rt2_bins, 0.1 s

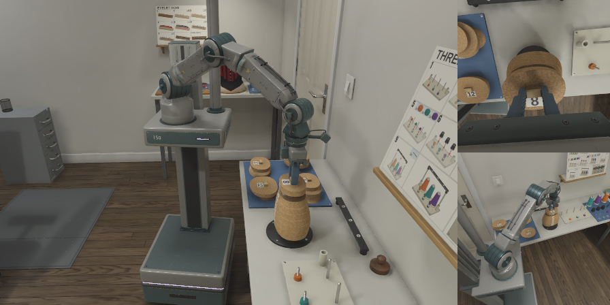R 497 490 208, 0 0 -100, 99 13 0, 27. Base. Camera 1455 407 740, -90 -12 -42, -12 99 -2

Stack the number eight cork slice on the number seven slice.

0 128 128 128 128 128 128 216 128 128 128
